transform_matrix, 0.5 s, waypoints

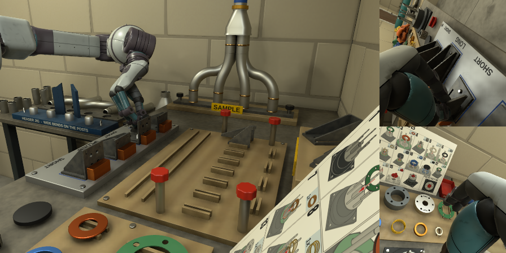R 774 -60 322, 0 0 -100, 100 -1 0, 119, tips 21 -14 152, 30 130 154, 6 130 155. L 553 456 53, 47 10 -88, -28 96 -4, 0, tips 21 -49 153, 29 -67 154, 5 -67 155. Base. Camera 1164 32 295, -66 68 -33, 71 70 2
right matrix: 0.012 1.000 -0.001 0.774 1.000 -0.012 0.002 -0.060 0.002 -0.001 -1.000 0.322; gripper: 0.119; thumb: 0.021 -0.014 0.152; index: 0.030 0.130 0.154; middle: 0.006 0.130 0.155
left matrix: -0.839 -0.276 0.469 0.553 -0.261 0.960 0.098 0.456 -0.478 -0.041 -0.878 0.053; gripper: 0.000; thumb: 0.021 -0.049 0.153; index: 0.029 -0.067 0.154; middle: 0.005 -0.067 0.155
base: 0.000 0.000 0.000

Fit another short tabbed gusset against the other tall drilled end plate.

right matrix: 0.023 1.000 0.003 0.773 1.000 -0.023 0.003 -0.060 0.004 0.003 -1.000 0.322
left matrix: -0.822 -0.300 0.484 0.553 -0.285 0.953 0.107 0.456 -0.493 -0.050 -0.869 0.053; thumb: 0.023 -0.072 0.144; index: 0.029 -0.052 0.148; middle: 0.006 -0.058 0.150
